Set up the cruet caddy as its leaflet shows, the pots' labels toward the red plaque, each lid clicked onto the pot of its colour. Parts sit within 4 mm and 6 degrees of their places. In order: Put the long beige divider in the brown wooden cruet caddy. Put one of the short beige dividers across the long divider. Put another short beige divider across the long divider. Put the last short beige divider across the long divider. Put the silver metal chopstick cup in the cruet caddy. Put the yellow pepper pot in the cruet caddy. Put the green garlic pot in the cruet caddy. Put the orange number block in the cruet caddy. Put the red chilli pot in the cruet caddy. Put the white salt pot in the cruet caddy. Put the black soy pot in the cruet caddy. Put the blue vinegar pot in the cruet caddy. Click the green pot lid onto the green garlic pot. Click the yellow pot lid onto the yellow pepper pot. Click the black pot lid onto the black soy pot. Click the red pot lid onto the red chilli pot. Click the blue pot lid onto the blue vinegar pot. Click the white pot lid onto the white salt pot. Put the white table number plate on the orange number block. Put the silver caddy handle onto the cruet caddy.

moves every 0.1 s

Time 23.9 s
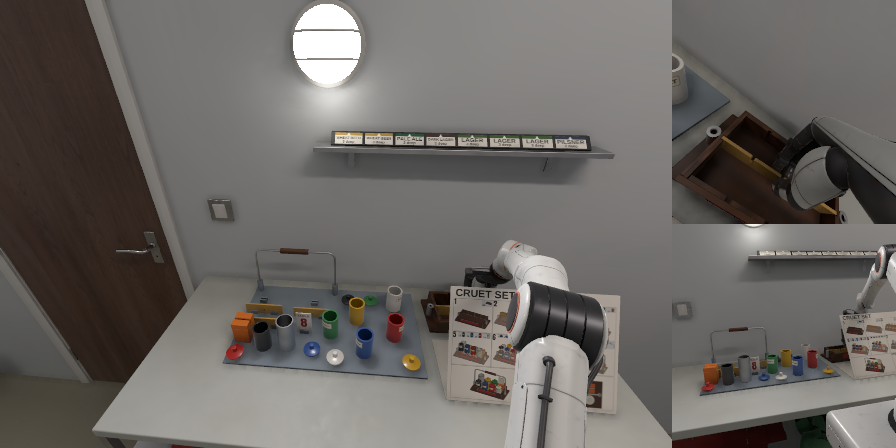C529 R618680431500599486505514599004t521552676i534577678m509578677r486561579l469560572e576578320

Rt500498500i500503500m500503500
R499499499t500493500i500509500m500508500r500498505l501498505
Rt500495500
Rm500506501r500497510l501497508
Rl500499505
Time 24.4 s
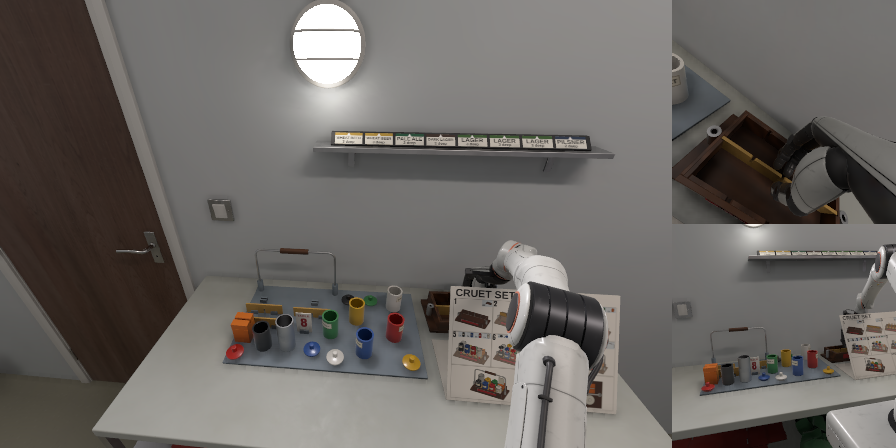C529 R618680431500599486505514599018t521547676i534587678m509586677r486558587l469556579e576578320

Rm500502501r500500505l500500504
Rr500500503l500500502
R500494499m500502501r500500503l501500502
R500485499l501500502
R498476499m500501500r500499502l501500502
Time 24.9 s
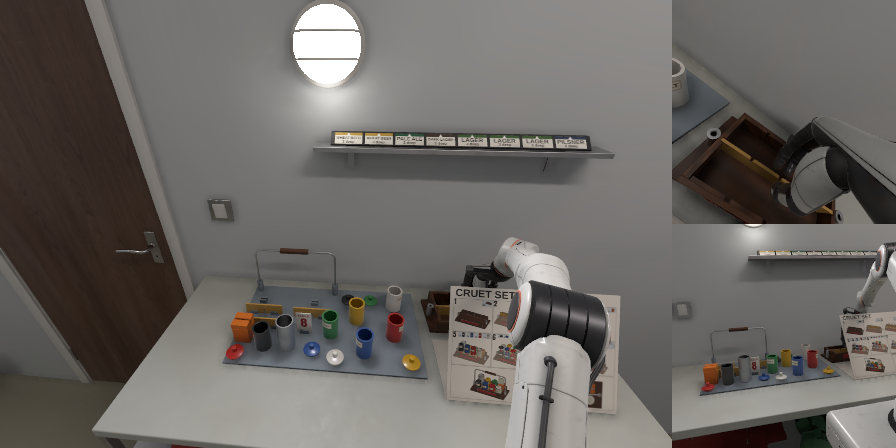C529 R618676431500599486505514599020t521546676i534587678m509588678r486558593l470556583e576577319

R494470499l500499502
R487470499
R480472500m500499500
R471478500500500500500
R461483499501500500500
